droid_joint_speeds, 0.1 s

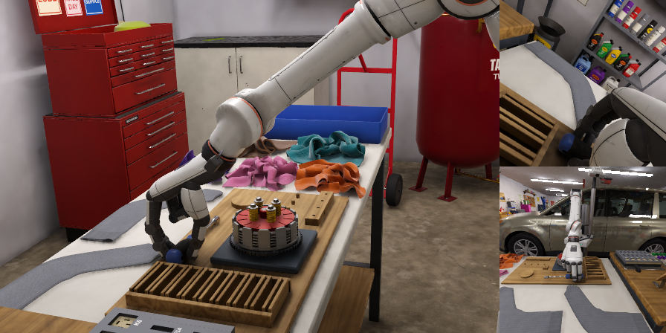R joints -19 36 90 0 18 -7, 740 271 36, 0 3 -100, 94 33 1, 27, tips 21 40 176, 34 88 178, 9 88 178, -14 60 79, -31 59 72. Torso joints 453. Base. Camera 10 933 506, 61 -74 -30, -78 -63 -4

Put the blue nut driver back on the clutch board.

[0.00, 0.00, 0.00, 0.00, 0.00, 0.00, 0.79, -0.002, -0.017, 0.002, 0.000, 0.015, 0.001, 0.000, 0.012, 0.000, 0.000, 0.000, 0.000, 0.000, 0.000, 0.000, 0.000, 0.000, 0.000, 0.00]
